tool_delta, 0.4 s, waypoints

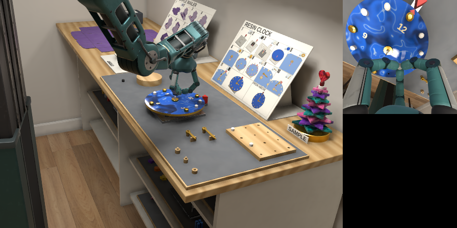R 51 535 1230, 0 100 0, 50 0 -87, 7, tips 0 -12 136, 10 6 136, -10 6 136. Base. Camera 1467, 2 45 89, 100 -4 0

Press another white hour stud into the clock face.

R440424504500499477493t500510492i487492488m513492489 B500500500
